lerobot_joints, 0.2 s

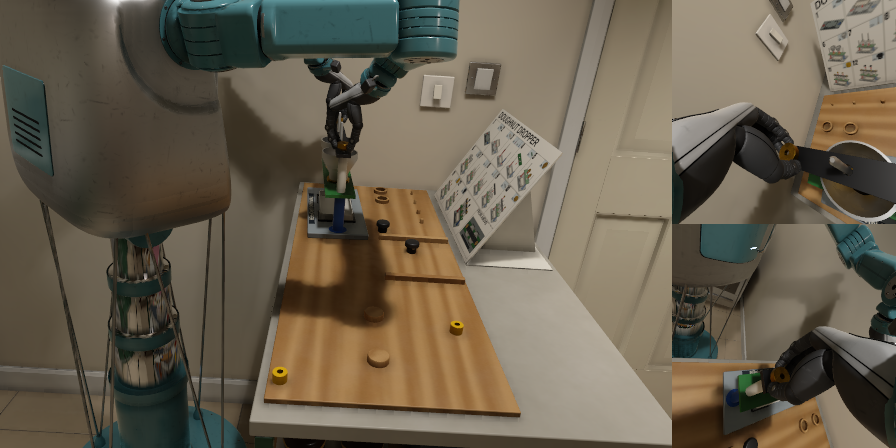R joints 106 60 -114 111 122 -52 -57, 388 -197 228, 0 -1 -100, -5 100 -1, 21, tips 15 28 124, 21 64 125, 4 66 125. L joints 85 6 -85 77 45 -82 76, 564 -16 227, 0 0 -100, -100 -6 0, 22, tips 15 -26 124, 22 -62 125, 4 -62 125. Torso joints 422. Base. Camera -442 -932 532, 68 61 -41, 69 -72 7
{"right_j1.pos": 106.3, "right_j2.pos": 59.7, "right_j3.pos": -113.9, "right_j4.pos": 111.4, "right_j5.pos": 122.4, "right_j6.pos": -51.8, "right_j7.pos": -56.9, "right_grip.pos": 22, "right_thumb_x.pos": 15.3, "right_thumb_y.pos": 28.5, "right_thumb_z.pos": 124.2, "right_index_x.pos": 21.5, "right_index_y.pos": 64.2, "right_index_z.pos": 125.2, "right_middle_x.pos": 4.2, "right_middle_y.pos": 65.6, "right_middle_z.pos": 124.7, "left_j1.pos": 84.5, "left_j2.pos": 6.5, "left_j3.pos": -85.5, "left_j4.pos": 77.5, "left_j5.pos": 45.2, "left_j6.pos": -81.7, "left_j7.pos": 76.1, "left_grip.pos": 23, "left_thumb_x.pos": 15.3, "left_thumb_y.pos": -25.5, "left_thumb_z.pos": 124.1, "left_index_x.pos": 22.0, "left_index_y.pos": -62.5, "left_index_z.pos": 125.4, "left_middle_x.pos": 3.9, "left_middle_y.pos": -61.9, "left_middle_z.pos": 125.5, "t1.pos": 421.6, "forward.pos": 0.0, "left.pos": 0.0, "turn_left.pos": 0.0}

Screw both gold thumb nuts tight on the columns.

{"right_j1.pos": 111.6, "right_j2.pos": 63.9, "right_j3.pos": -119.9, "right_j4.pos": 120.7, "right_j5.pos": 105.1, "right_j6.pos": -40.1, "right_j7.pos": -24.8, "right_grip.pos": 6, "right_thumb_x.pos": 16.4, "right_thumb_y.pos": 43.5, "right_thumb_z.pos": 120.2, "right_index_x.pos": 20.6, "right_index_y.pos": 55.8, "right_index_z.pos": 122.7, "right_middle_x.pos": 4.3, "right_middle_y.pos": 61.1, "right_middle_z.pos": 123.6, "left_j1.pos": 84.1, "left_j2.pos": 12.2, "left_j3.pos": -84.5, "left_j4.pos": 80.3, "left_j5.pos": 51.6, "left_j6.pos": -69.1, "left_j7.pos": 55.3, "left_grip.pos": 7, "left_thumb_x.pos": 16.3, "left_thumb_y.pos": -39.4, "left_thumb_z.pos": 120.3, "left_index_x.pos": 21.0, "left_index_y.pos": -52.1, "left_index_z.pos": 122.2, "left_middle_x.pos": 4.5, "left_middle_y.pos": -57.6, "left_middle_z.pos": 124.1, "t1.pos": 420.8, "forward.pos": 0.0, "left.pos": -0.1, "turn_left.pos": 0.0}
